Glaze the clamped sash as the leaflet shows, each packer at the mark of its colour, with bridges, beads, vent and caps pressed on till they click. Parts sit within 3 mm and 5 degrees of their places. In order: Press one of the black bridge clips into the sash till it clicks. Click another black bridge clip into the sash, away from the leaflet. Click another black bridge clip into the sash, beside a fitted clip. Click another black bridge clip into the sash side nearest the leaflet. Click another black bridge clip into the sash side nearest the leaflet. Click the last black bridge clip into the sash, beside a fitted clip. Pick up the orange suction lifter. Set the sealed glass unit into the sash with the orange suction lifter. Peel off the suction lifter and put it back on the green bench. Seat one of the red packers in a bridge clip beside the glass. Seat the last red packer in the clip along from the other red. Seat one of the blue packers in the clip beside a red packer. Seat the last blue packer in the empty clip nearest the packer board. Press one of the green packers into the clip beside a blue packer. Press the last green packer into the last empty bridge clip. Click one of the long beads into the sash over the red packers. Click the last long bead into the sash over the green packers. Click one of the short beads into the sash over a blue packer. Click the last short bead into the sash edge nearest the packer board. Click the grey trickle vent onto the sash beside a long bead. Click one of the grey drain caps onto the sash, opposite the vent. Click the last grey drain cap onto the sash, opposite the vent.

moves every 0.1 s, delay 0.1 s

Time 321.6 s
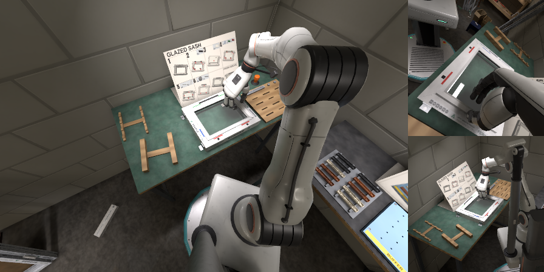C562 R549658388530594517418535454025t522545676i533591678m509591677r486557593l470556584e549545301

R504499501501500498500r500500501l500500501
Rm500501501
hold
hold
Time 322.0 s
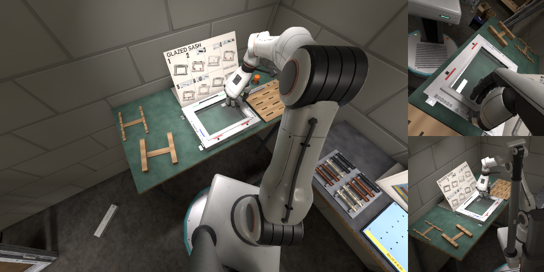C562 R550658388532593518419537454028t521542677i533591678m509591678r486557594l470555585e549545301

hold
R501505499
R501510499
R501510499
R500506499
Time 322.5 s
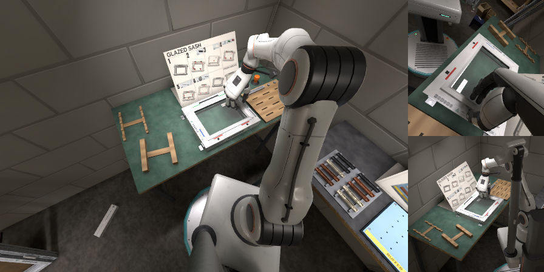C562 R550661388532593518419536454028t521541677i533591678m509591678r486557594l470555585e549546302

hold
hold
Rt500504500i501500501m500497500
Rt500506500i501498501m500495500
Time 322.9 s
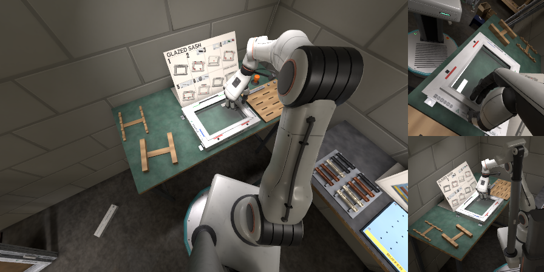C562 R550662388532593518419536454026t521542677i533589677m509590678r486557594l470555585e549546303

Rt500506500i500497501m500495500
Rt500505500i500501500m500495500
Rt500503499i500499500m500498499
Rt501508497i499497499m500496498r500500497l501500497
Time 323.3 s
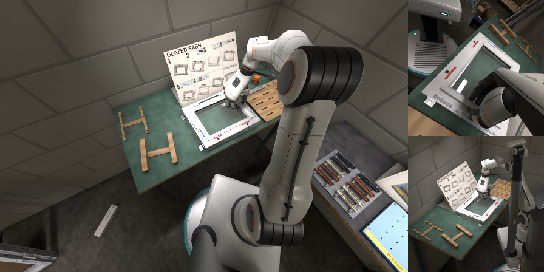C562 R550662388532593518419536454019t521547677i534587678m509587679r486557594l470555585e549546303

Rt501513495i499493498m500494496r500500496l501501496
Rt501515496m499493497r500500496
R502500500500500501500t501514496r500500496l501501496
R503498501498500505500r500500496
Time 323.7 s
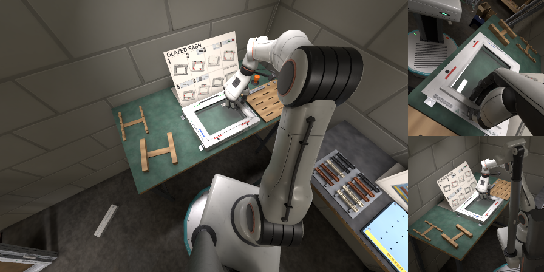C562 R550662388531593517419536454016t521548676i533586678m509586678r486557589l470557580e549547303

R504497501495500509500r500500496l501501497
R505496502493500512500i499493498r500501496l500501497
R505496502493500512500
R503498500496500508500r499501496l500501497
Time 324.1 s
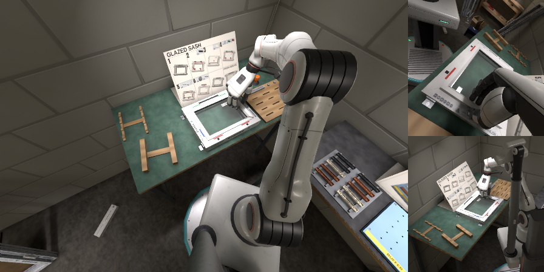C562 R551661389516598509415518451016t521549676i534586678m508586678r487558584l470558576e554552309

hold
Rt501509497m500494497r499501497l500501497
hold
Rt501507498i499496499m500496498r500501499
Rt500502500i500499500m500499500r500500501l500500501
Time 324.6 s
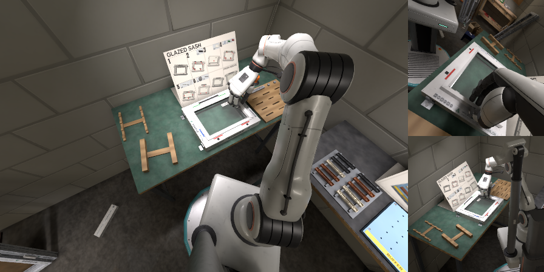C562 R551661389513599508414515451011t521551675i533584677m508584677r486559581l469559573e554553309

Rt500499500i500501500m500501501
Rt500499500i500502500m500502501r500499501
Rt500499500i500502500m500503500
Rt500498500i500503500m500503500
